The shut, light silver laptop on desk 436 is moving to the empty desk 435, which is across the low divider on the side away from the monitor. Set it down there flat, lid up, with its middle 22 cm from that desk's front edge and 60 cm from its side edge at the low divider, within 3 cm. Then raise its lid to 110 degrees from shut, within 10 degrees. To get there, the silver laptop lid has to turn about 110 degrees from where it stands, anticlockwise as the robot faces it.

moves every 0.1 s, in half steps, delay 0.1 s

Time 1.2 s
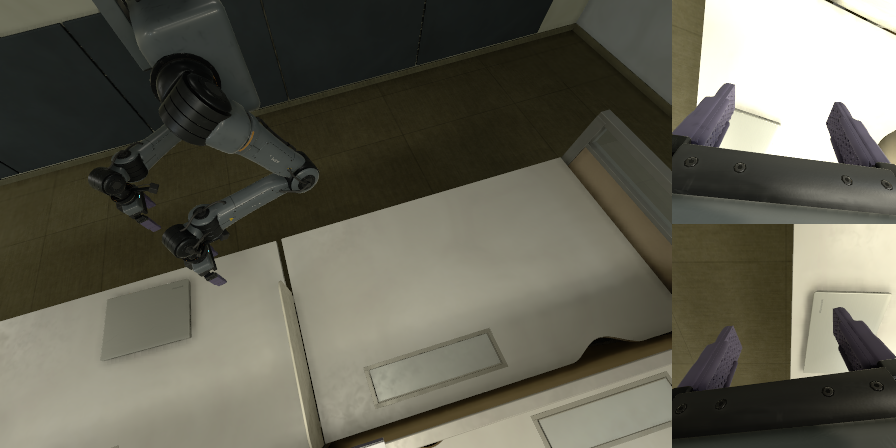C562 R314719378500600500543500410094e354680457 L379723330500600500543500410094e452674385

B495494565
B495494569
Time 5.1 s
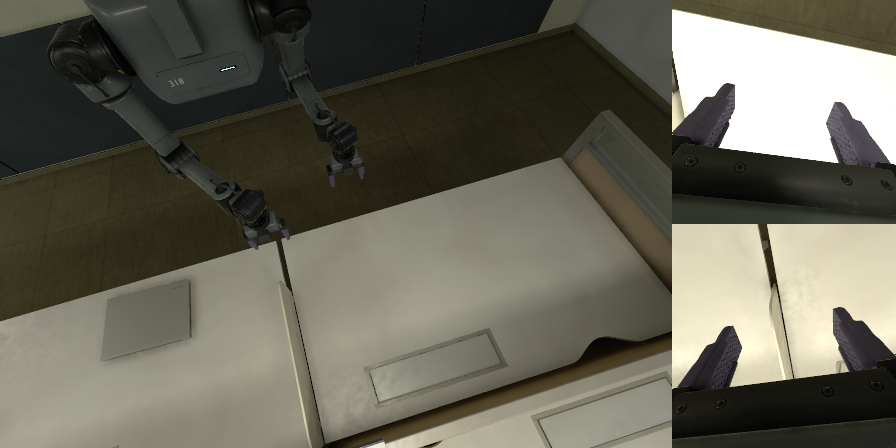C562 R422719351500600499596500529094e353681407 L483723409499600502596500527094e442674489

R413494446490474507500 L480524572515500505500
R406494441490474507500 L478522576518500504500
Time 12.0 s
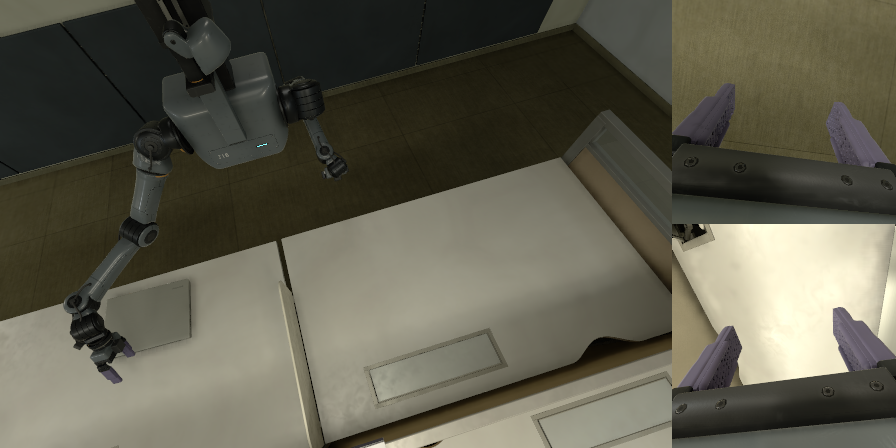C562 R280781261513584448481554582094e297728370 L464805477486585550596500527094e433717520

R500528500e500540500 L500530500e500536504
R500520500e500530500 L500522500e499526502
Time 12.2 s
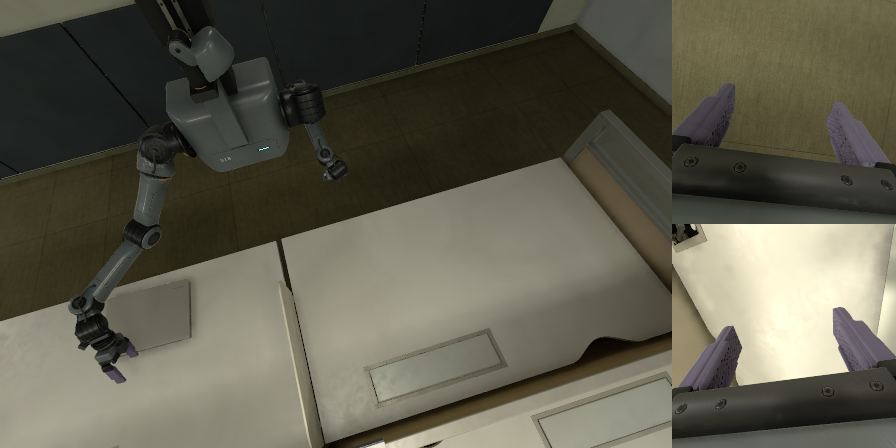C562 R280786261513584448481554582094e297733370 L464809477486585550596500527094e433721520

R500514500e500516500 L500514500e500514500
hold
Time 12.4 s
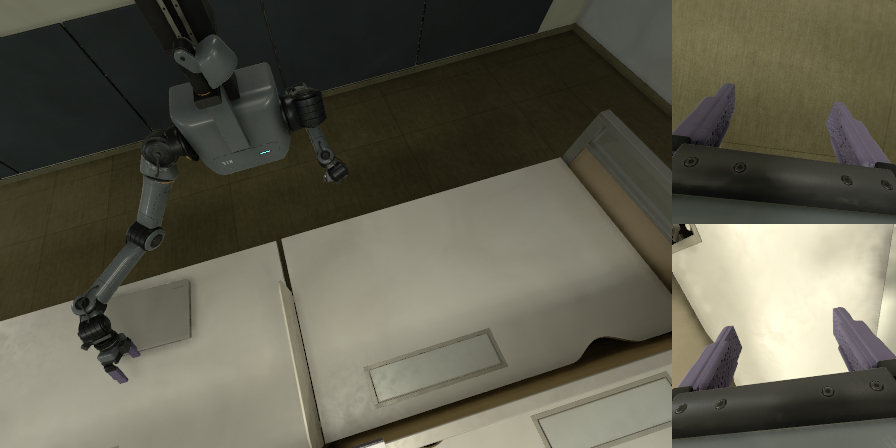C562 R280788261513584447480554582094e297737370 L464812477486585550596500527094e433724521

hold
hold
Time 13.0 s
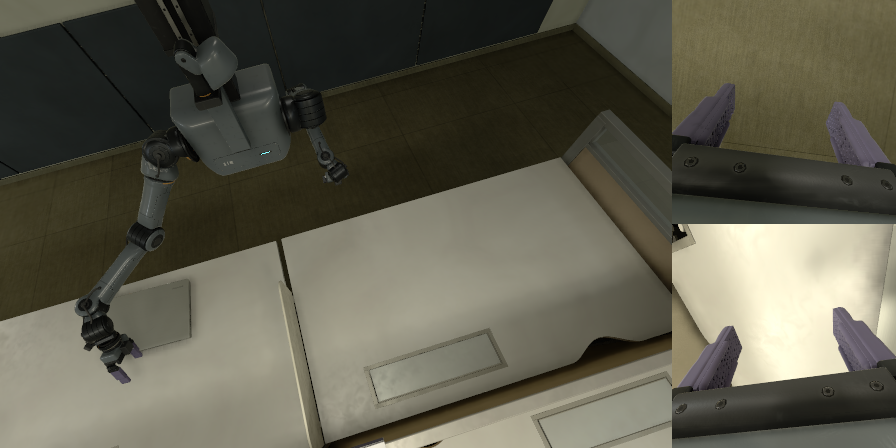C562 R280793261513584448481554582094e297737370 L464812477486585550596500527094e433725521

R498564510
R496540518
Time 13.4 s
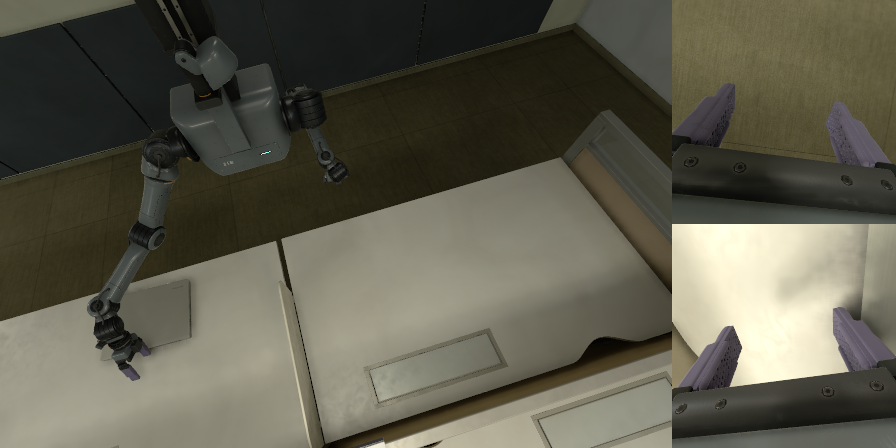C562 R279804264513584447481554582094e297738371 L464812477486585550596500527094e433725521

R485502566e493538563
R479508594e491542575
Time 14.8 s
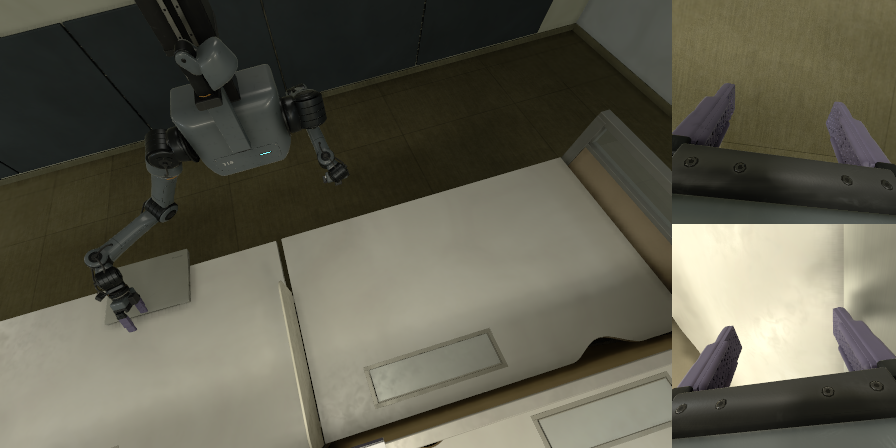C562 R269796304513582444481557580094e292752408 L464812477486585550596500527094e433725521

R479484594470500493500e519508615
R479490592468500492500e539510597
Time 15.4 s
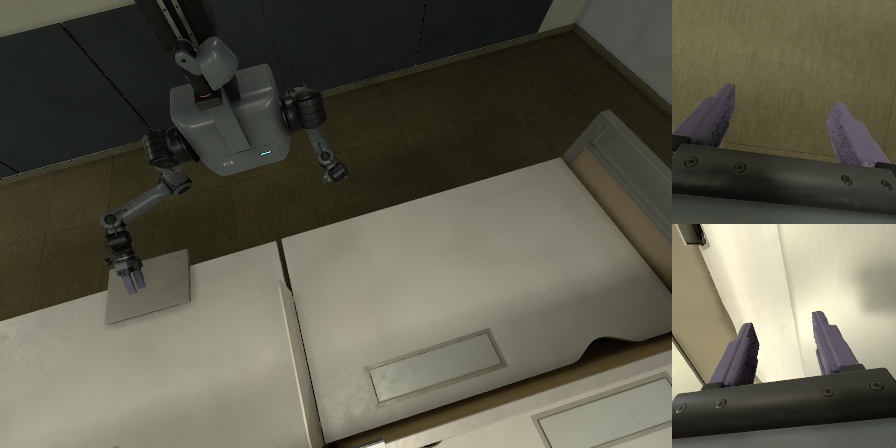C562 R262791336519557420487582555056e300753441 L464812477486585550596500527094e433725521

R477498593475500493500e504466581
R476498595474500494500e501464573
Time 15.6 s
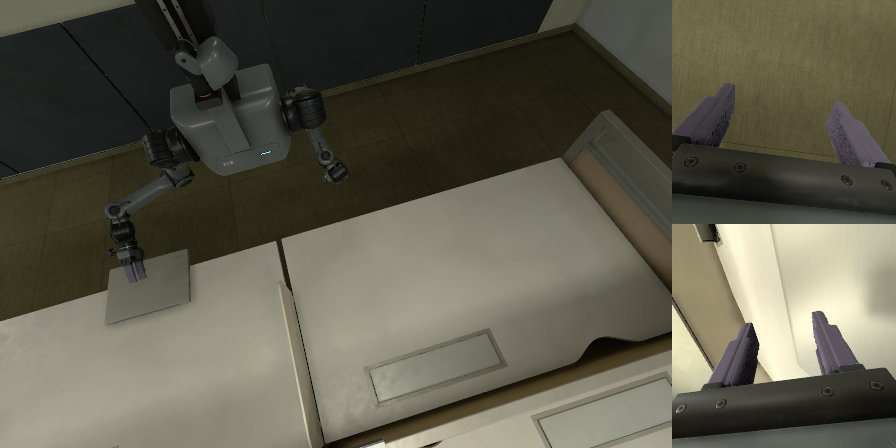C562 R260790344520551416488586549056e301751449 L464812477486585550596500527094e433725521

R476498595472500494500
R479500594470500493500
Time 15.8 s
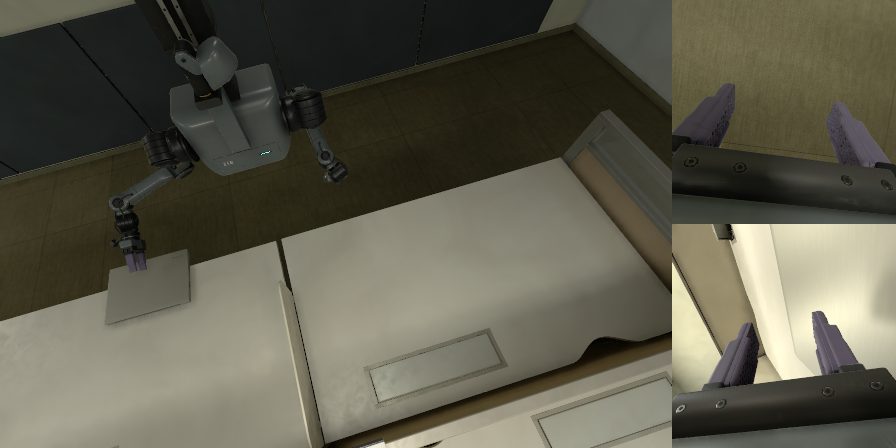C562 R256790357521540411490592538056e302747457 L464812478486585550596500527094e433725521

R478504591470500493500e480466535
R478522585471498491500e458462518
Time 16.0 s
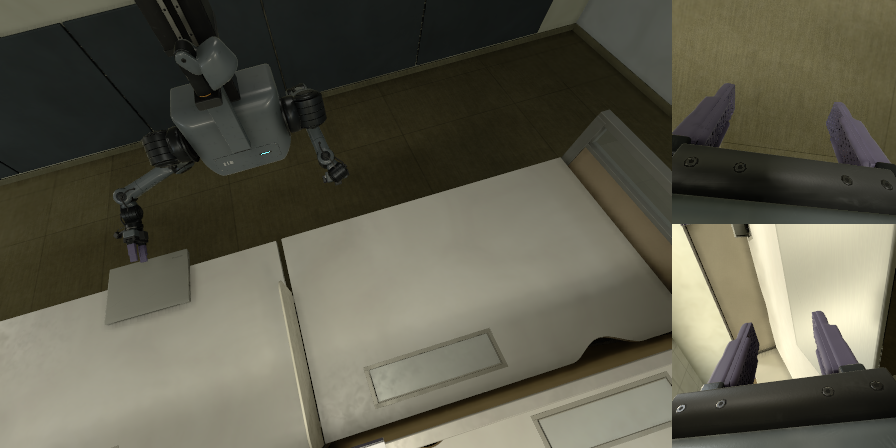C562 R255790365522531408492595530056e302745462 L464812477486585550596500527094e433725521

R482540573473498492500e437464493
R488556550475500493500e425468467
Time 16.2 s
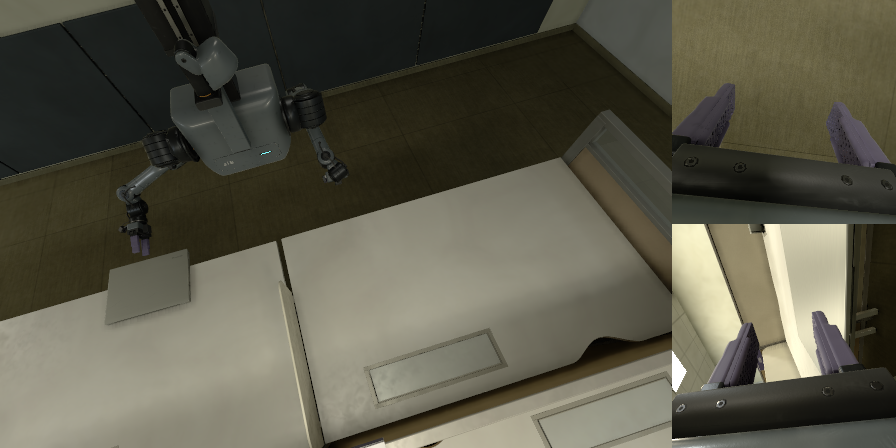C562 R252793377524518404496598517056e298740464 L464812478486585550596500527094e433725521

R491568533478502494500e422478440
R494568522484502497500e437496422
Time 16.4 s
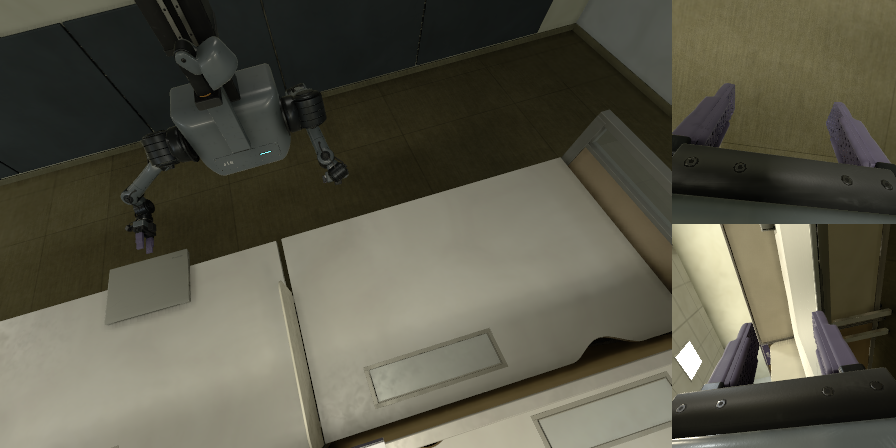C562 R251800382524508403499600508056e289737461 L464812478486585550596500527094e433725521

R495560511487500499500e463512419
R498540504e483516441
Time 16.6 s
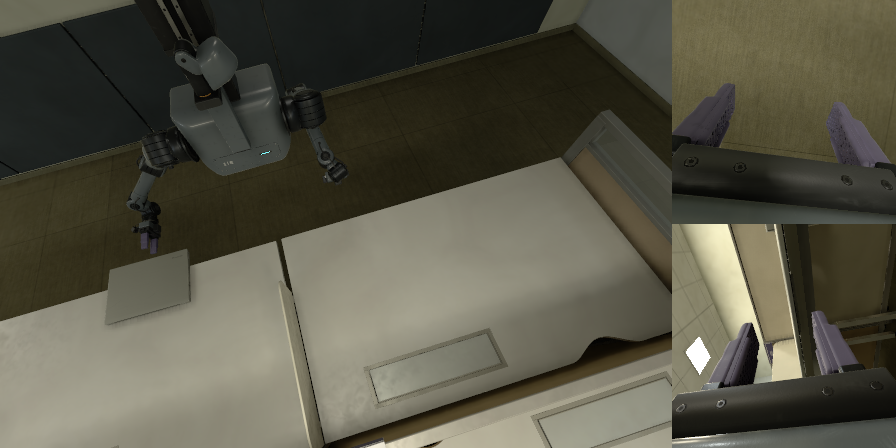C562 R250807384523502403499600502056e282736453 L464812477486585550596500527094e433725521

R503516499498500499500e496510476
Re502502496
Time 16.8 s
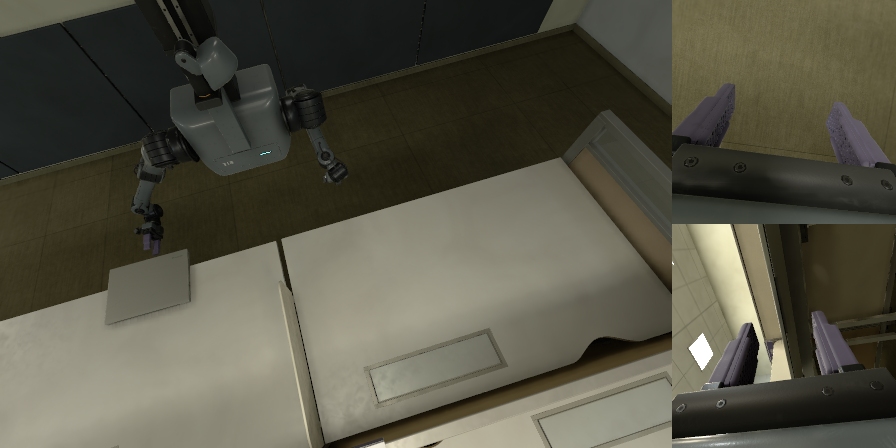C562 R250811384523500403500600500056e280738445 L464812477486585550596500527094e433725521

hold
hold
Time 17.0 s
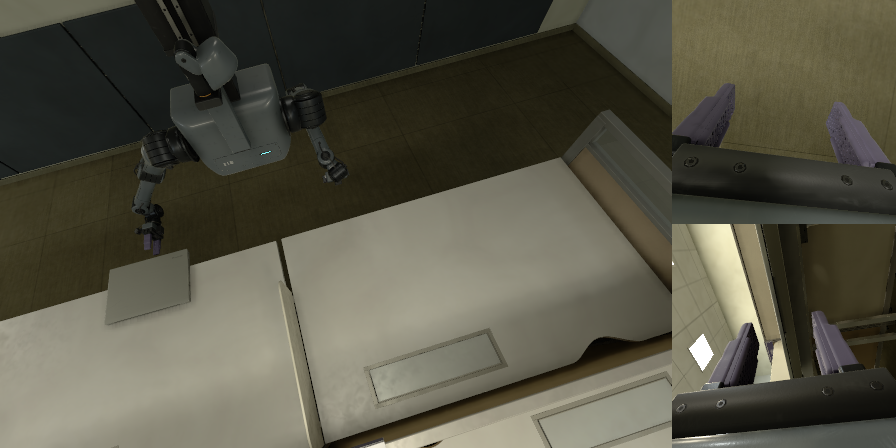C562 R250811385523500403500600500056e280738445 L464812478486585550596500527094e433725521

hold
hold
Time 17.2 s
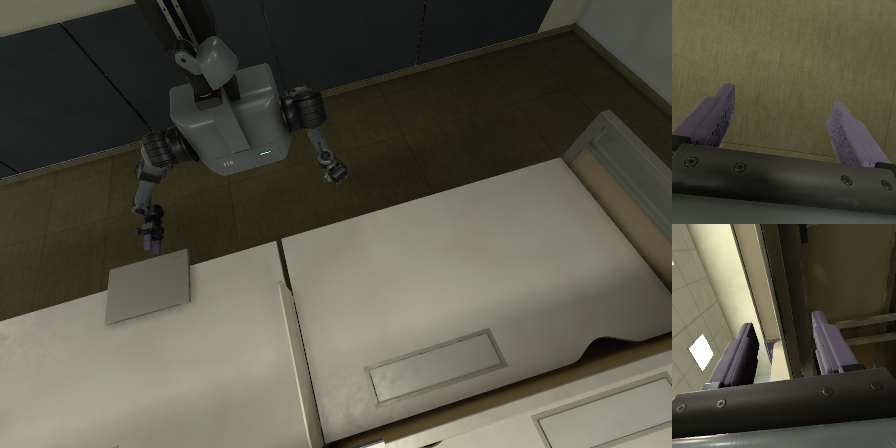C562 R250811384523500403500600500056e280738445 L464812477486585550596500527094e433725521

R505500476500498500486
R511500448
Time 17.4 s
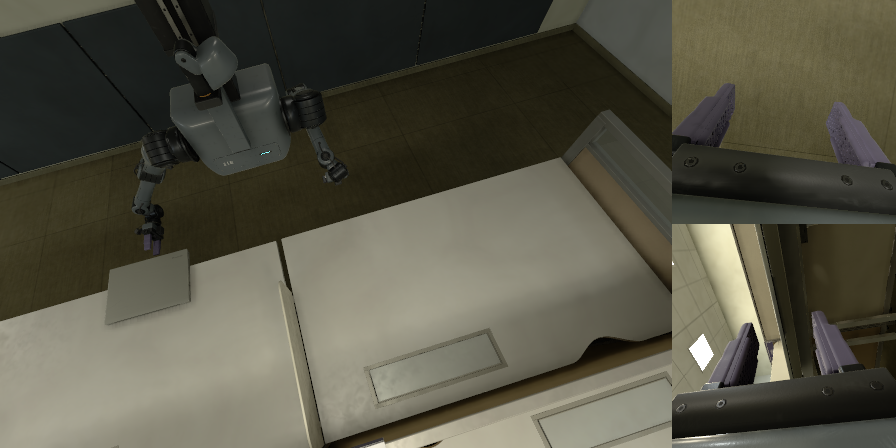C562 R250811384523500403500600500056e280738445 L464812477486585550596500527094e433725521

R515500425
R517500415500498500500
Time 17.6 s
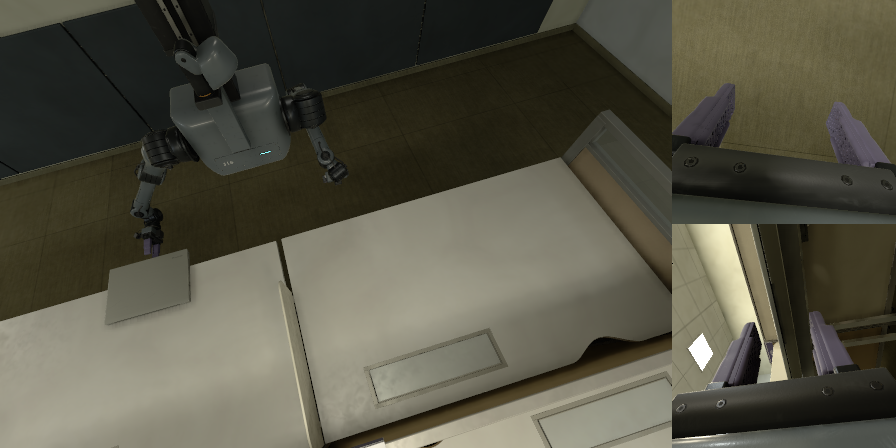C562 R251811377524500403500600500044e280739444 L464812477486585550596500527094e433725521

R519500412
R517500415500498500500
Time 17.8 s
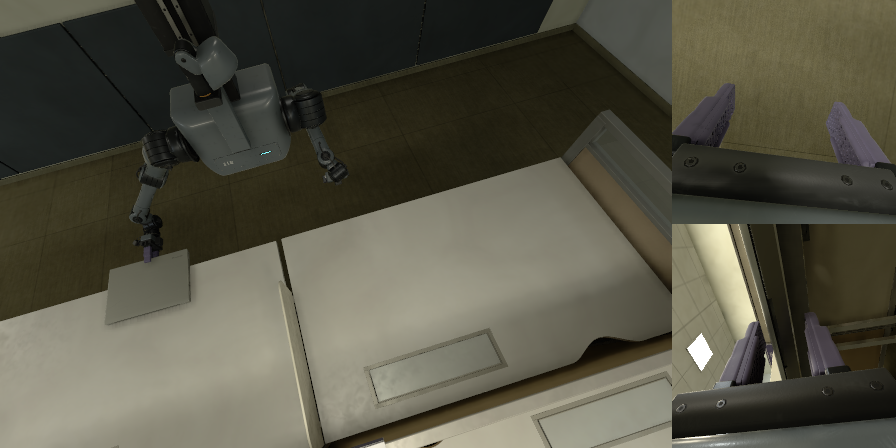C562 R253811367525500403500600500042e281741442 L464812477486585550596500527094e433725521

R514500442
R506500472
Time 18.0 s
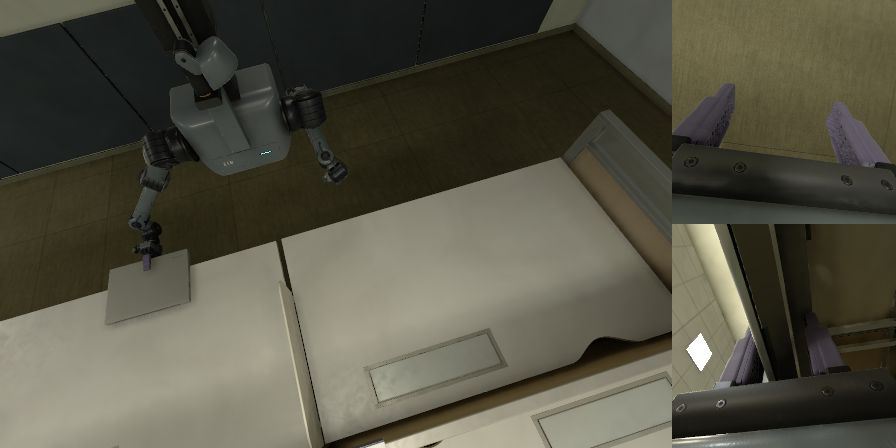C562 R255811358526500403500600499042e283743439 L464812477486585550596500527094e433725521

R501502494
hold
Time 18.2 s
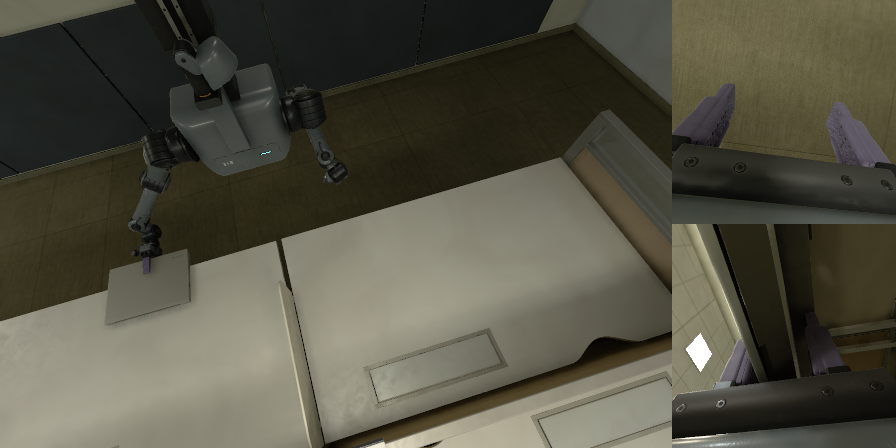C562 R256811356526500403500600500042e283744437 L464812477486585550596500527094e433725521

hold
R501498498500500500460
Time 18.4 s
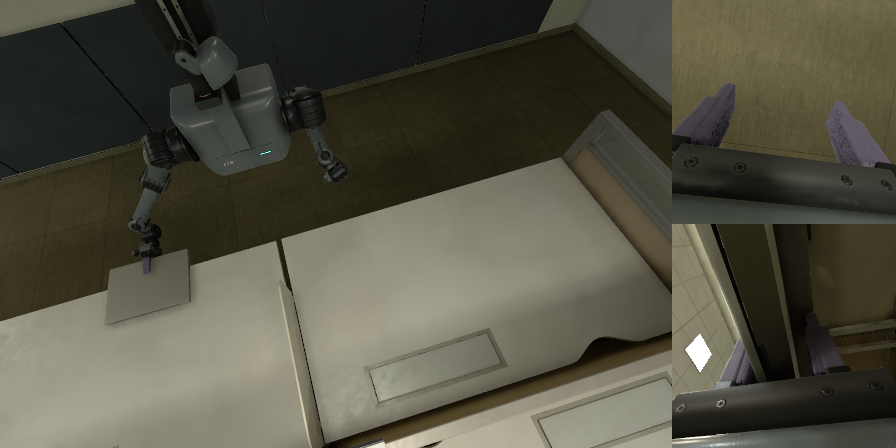C562 R256811356526500403500600500042e283744437 L464812478486585550596500527094e433725521

R500500500500500500460
R499500502500500500460
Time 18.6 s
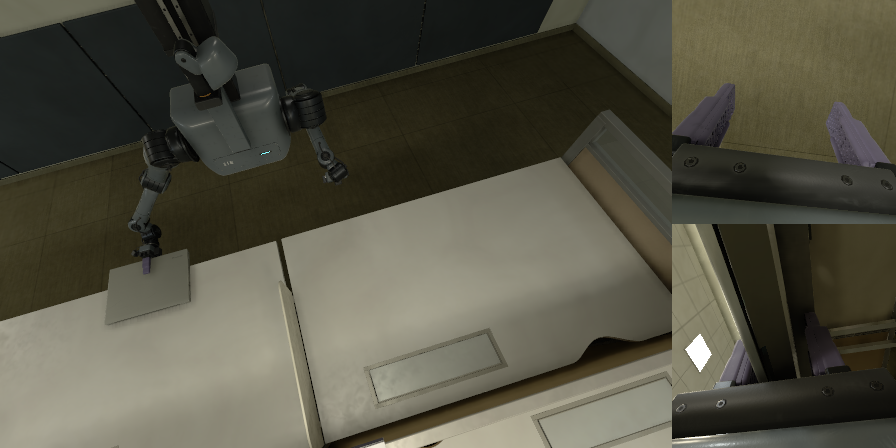C562 R256811356526500403500600500042e283744437 L464812477486585550596500527094e433725521

R500500500
R500500500500500500460
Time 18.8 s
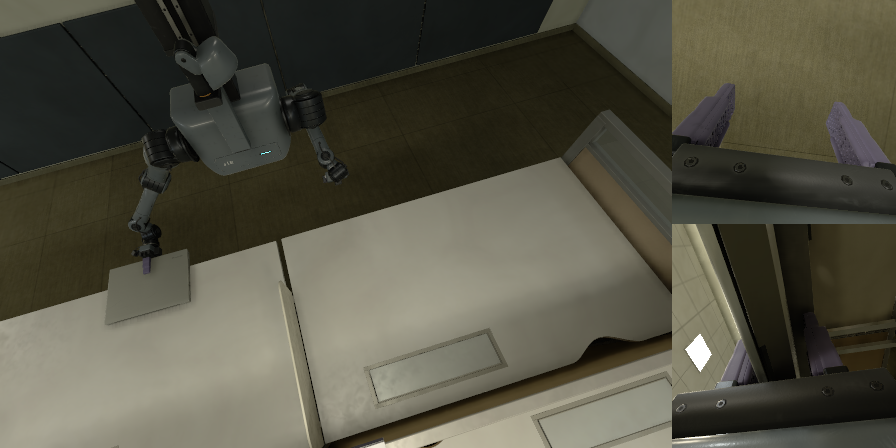C562 R256811356526500403500600500040e283744437 L464812477486585550596500527094e433725521

hold
hold
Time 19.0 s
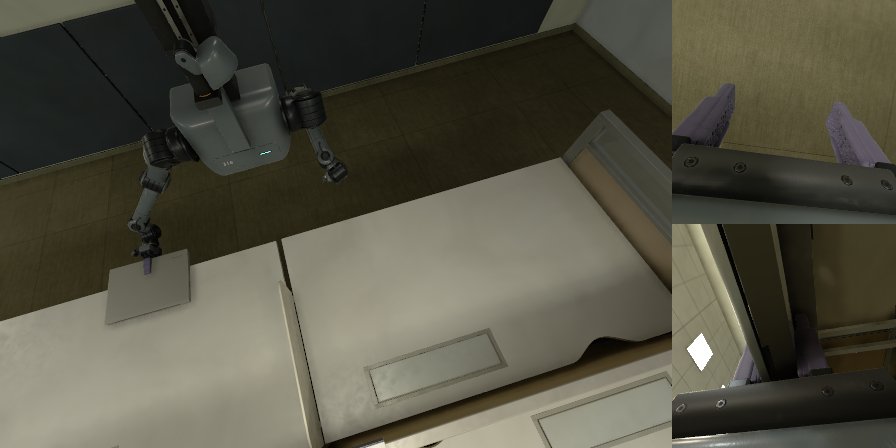C562 R256810356526499403500600499024e283744437 L464812477486585550596500527094e433725521

hold
R502502501502500501500
R501494503498500499500
R500480504492500498500
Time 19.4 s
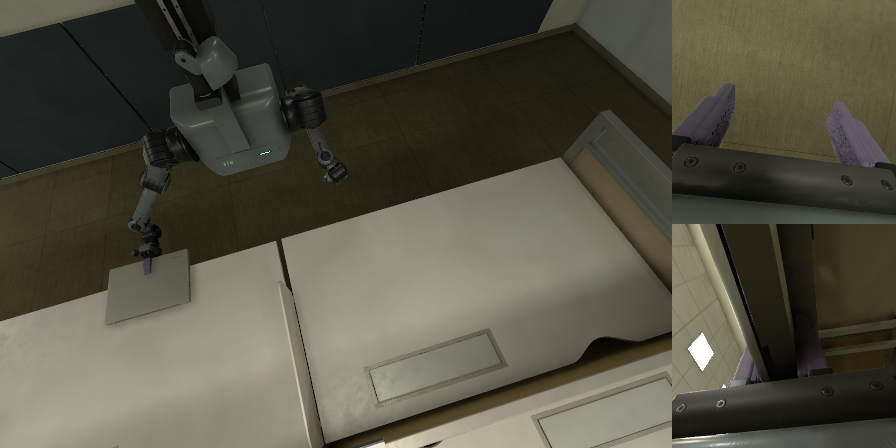C562 R256810356526499403500600499024e283744437 L464812477486585550596500527094e433725521

R500458504486500496500
R497436503482500496500e504498520
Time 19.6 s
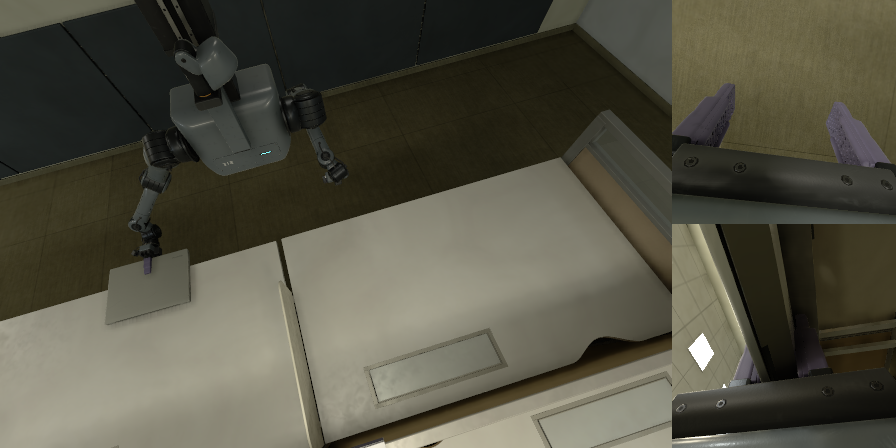C562 R256810356526499403500600499024e284744438 L464812477486585550596500527094e433725521

R495432496484500497500
R497432488486498498500
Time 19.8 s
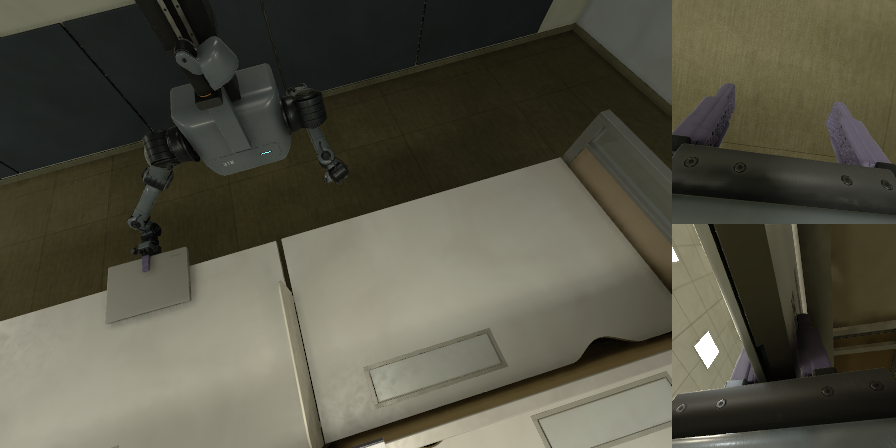C562 R256805358525495403502600495028e285744441 L464812478486585550596500527094e433725521

R500438487
R501450489488498497500
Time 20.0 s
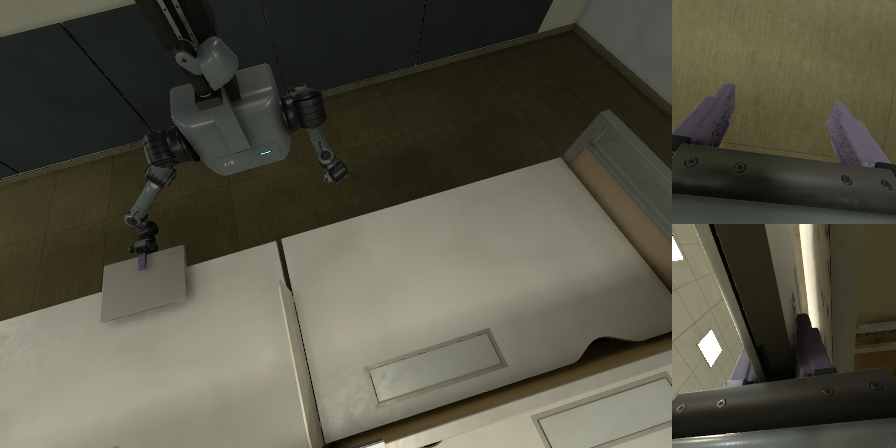C562 R256799357526494404502600494028e287744445 L464812478486585550596500527094e433725521

R502468492
hold
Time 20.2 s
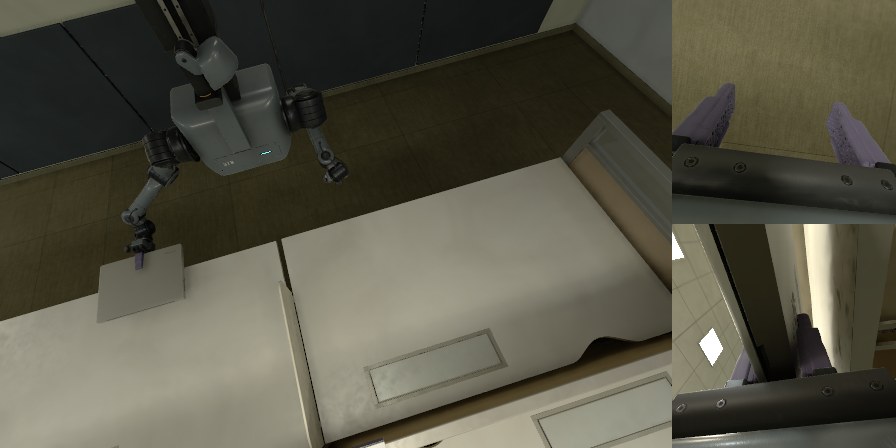C562 R256795356527494404502600494028e289744447 L464812478486585550596500527094e433725521

hold
hold
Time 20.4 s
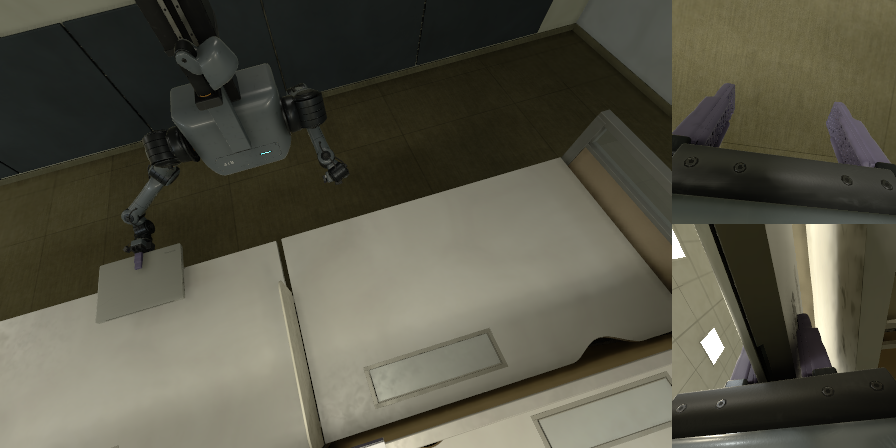C562 R256794356527493404502600493028e289744447 L464812478486585550596500527094e433725521

hold
B500502500
B500506500
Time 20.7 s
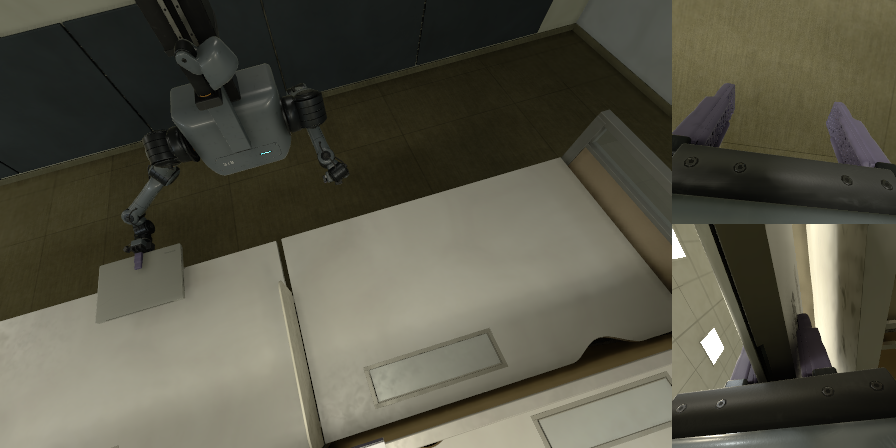C562 R256794356527493404502600493028e289745447 L464812478486585550596500527094e433725521

B500511500
B500516500
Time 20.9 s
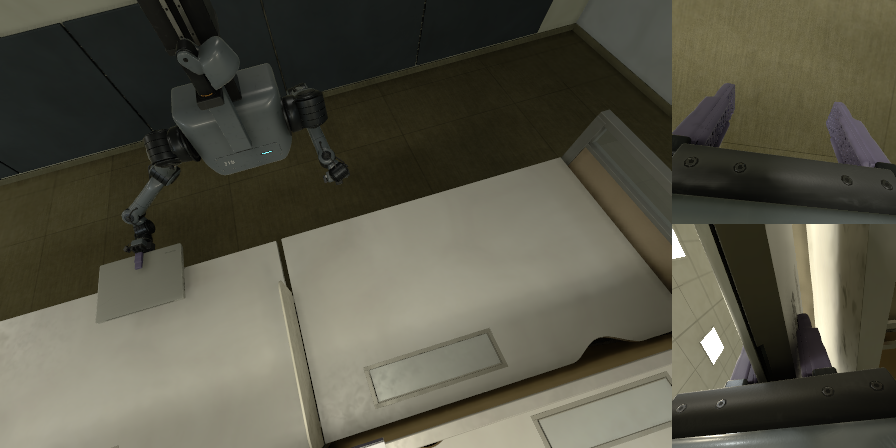C562 R257794356527493404502600493028e290744448 L465812478486585550596500527094e434725521

B500521500
B500525499
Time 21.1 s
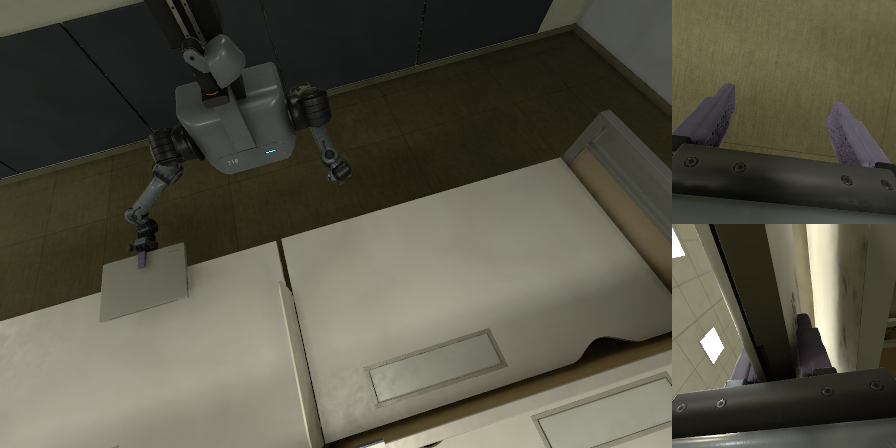C562 R260794357527493404502600493028e293745448 L468812479486585550596500527094e438725522

R501490498487500499500 B500529499
R501490498486500498500 B500533500
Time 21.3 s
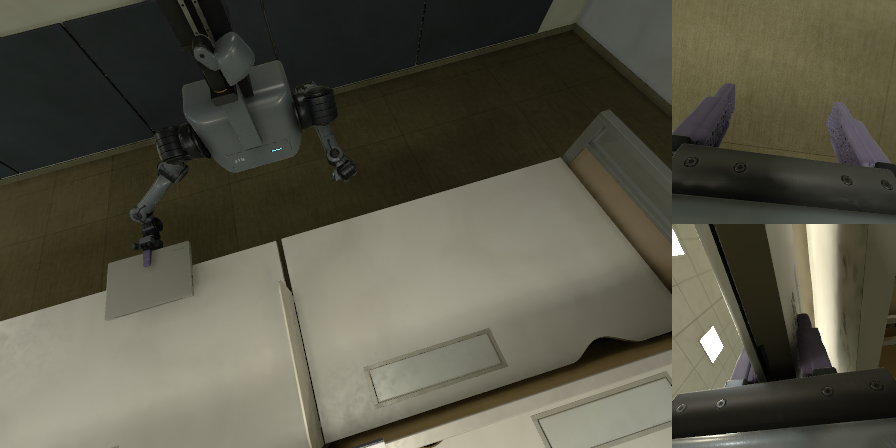C562 R265794359527493404502600493028e298745450 L473812480486585550596500527094e443725523

R500488496486500496500 B500538500
B500541500
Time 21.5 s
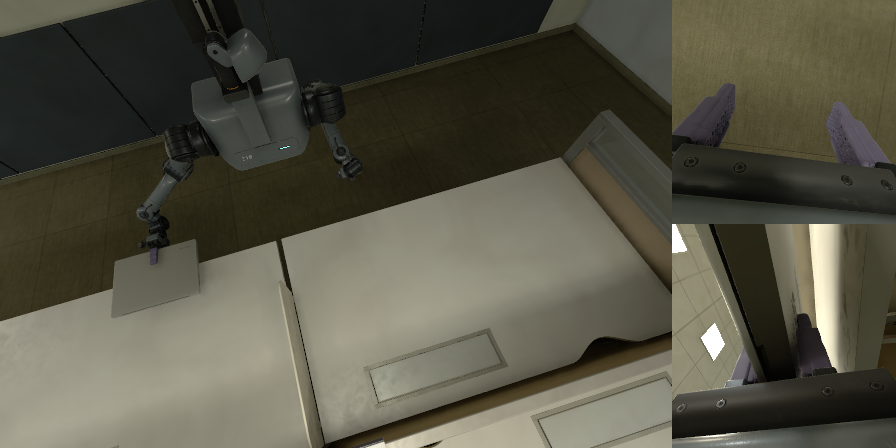C562 R274794362526491404502600491028e304744451 L482812483486585550596500527094e450725525

B501545499
B501549499
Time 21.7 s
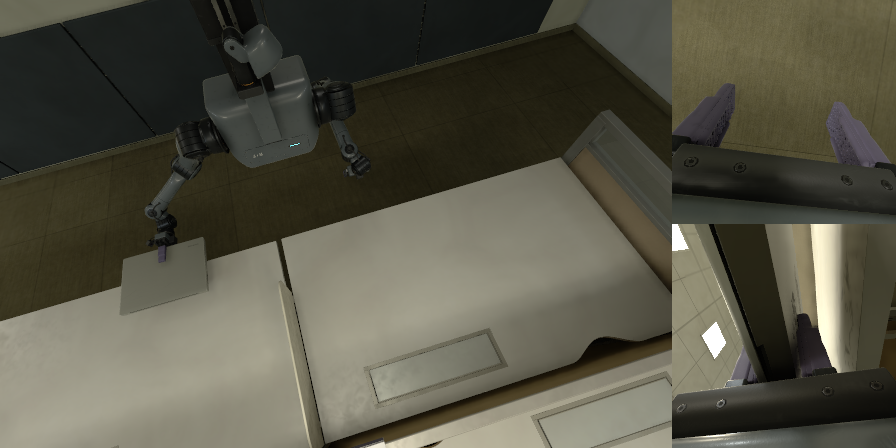C562 R283794364526490404503600491028e313744453 L492812485486585550596500527094e459725528

B500552500
R503488497488500497500 B500555500
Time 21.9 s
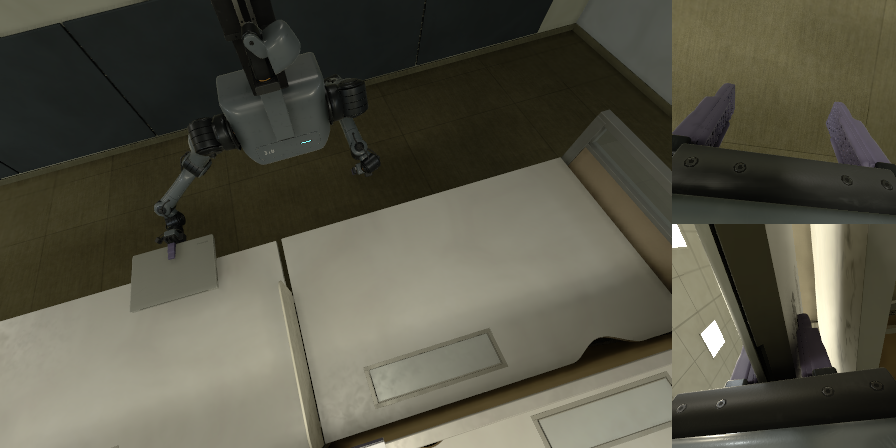C562 R291794366526490404503600491028e323744456 L499812487486585550596500526094e469725530

B500558499
B500561499
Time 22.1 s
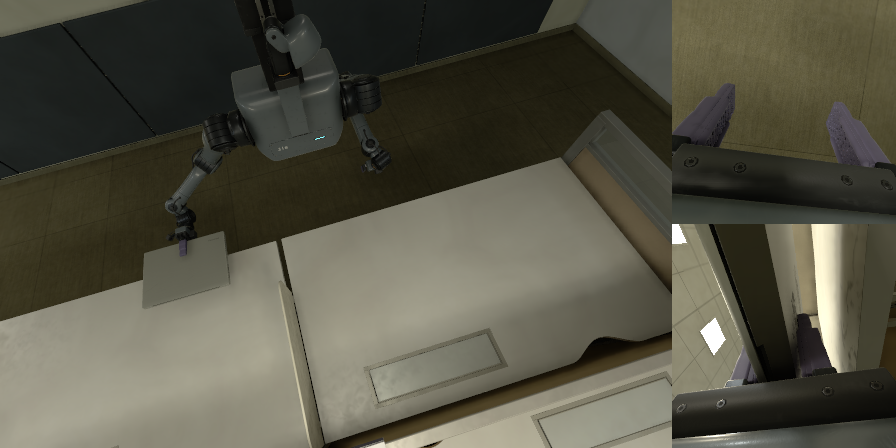C562 R303794370526490404503599490028e335744459 L511812490486585551596500527094e481725533

B500563499
B500565500
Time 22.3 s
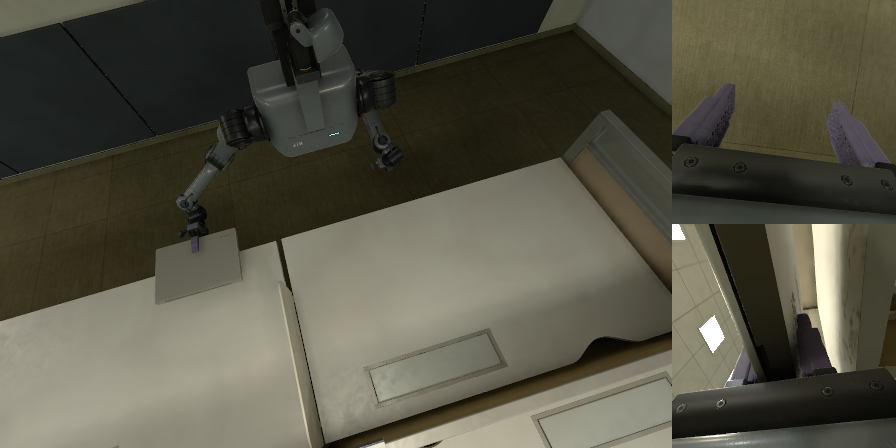C562 R319794374526490404503599490028e348744463 L528812495487585551596500526094e494725537

B501567500
B501570499
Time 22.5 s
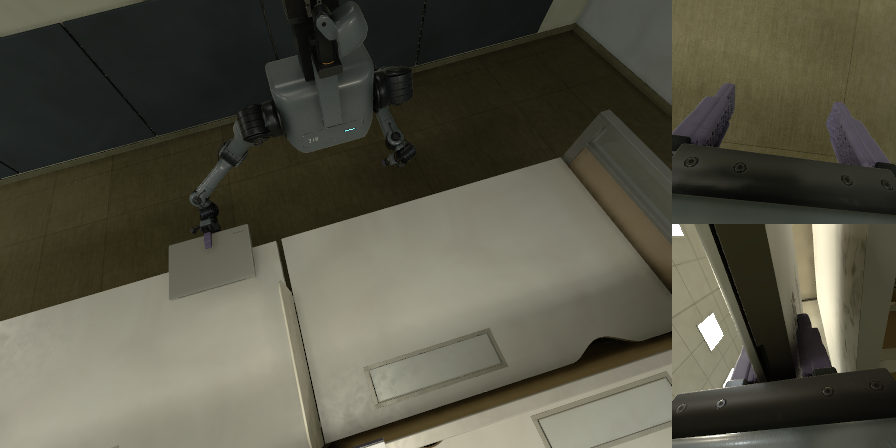C562 R333794378526490404503599490028e362744467 L542812499487585551596500526094e508725541

B500571499
B500572499
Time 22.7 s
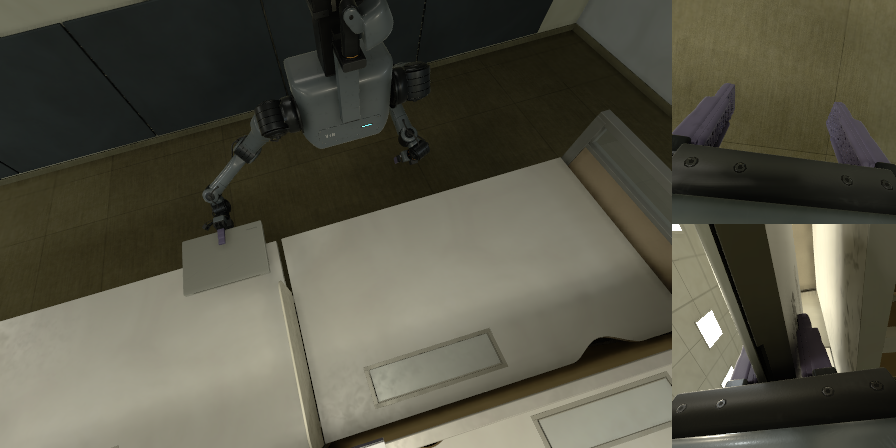C562 R344794381526490404503599490028e377744471 L553812501487585551597500526094e523725545

B500573499
B500573499
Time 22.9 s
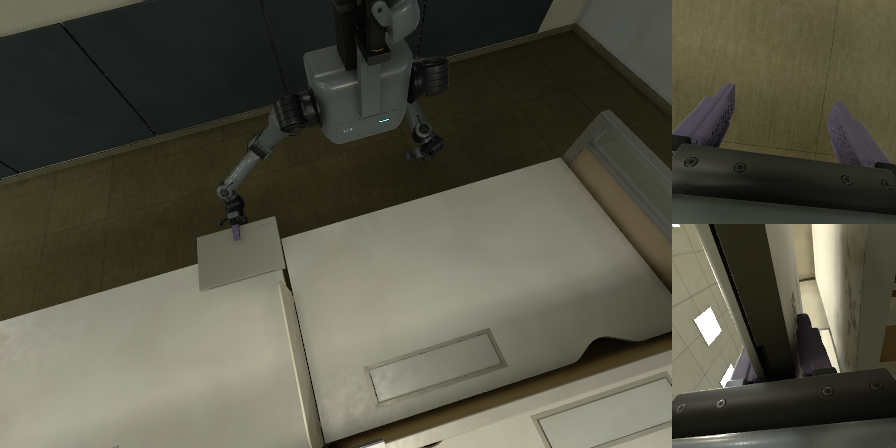C562 R364794387526490404503599490028e392744475 L573812507487585551597500526094e538725549

B500574500
B501574500
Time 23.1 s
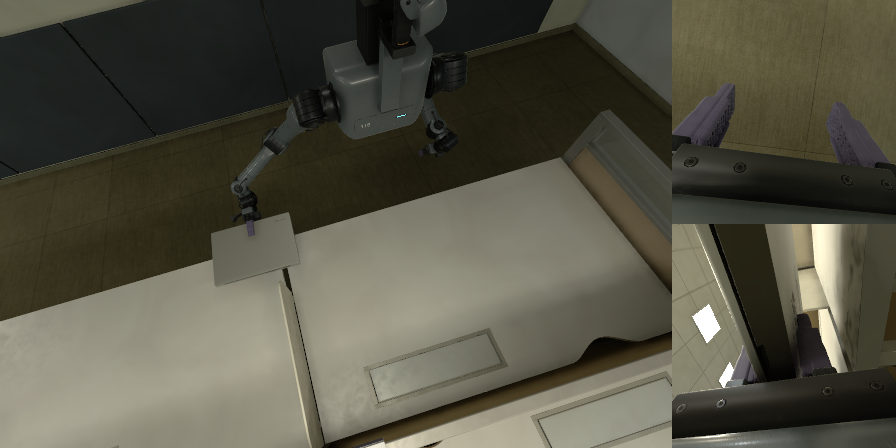C562 R379794391526490404503599490028e408744479 L588812511487585551597500526094e554725553

B501574499
B500573499
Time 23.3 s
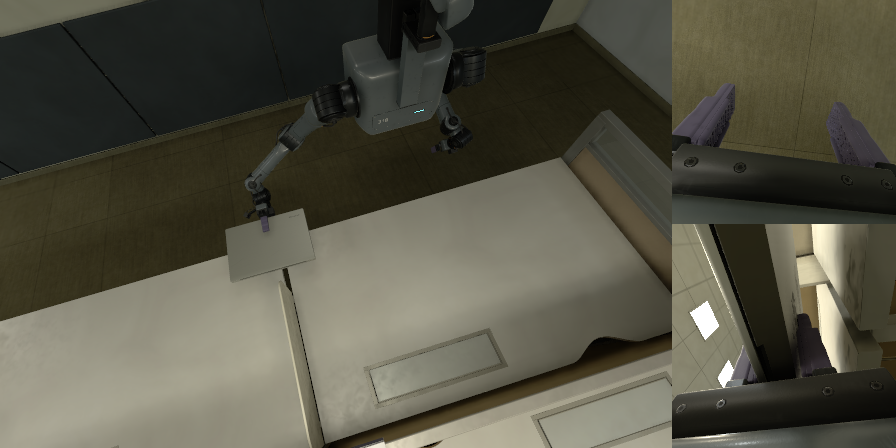C562 R395795395526490404503599490028e424744483 L604812515487585551597500526094e570725557

B500572499
B500571499
